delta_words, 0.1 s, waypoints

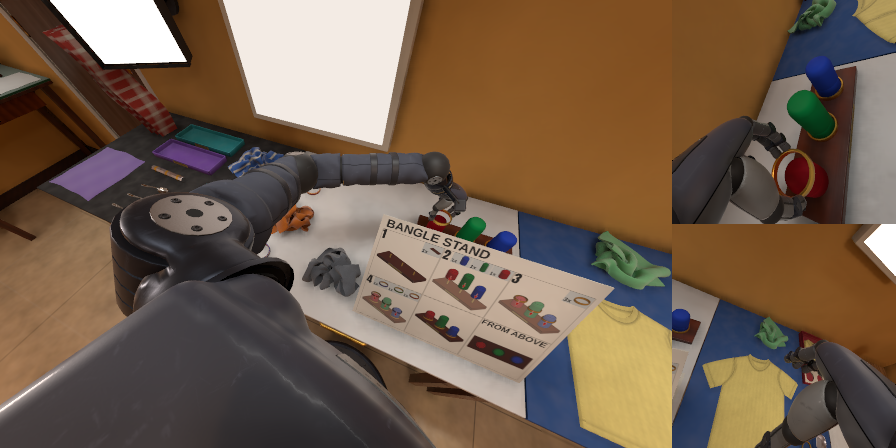R 565 252 5, 0 100 0, 71 0 71, 96, tips 15 -12 123, 21 106 124, 4 106 125, -13 107 122, -28 104 102. L 327 546 417, 0 100 0, -96 0 -28, 54, tips 15 -11 125, 23 -80 125, 6 -79 126, -10 -43 56, -22 -42 51. Base. Head 45 55. Camera 1433, 0 82 57, 100 0 0

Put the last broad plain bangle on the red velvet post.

R away 1 L right 1 down 3 tipaway 0 close 14t501482498i499509499m500509498r500500500l500500500 B500500500 E499500
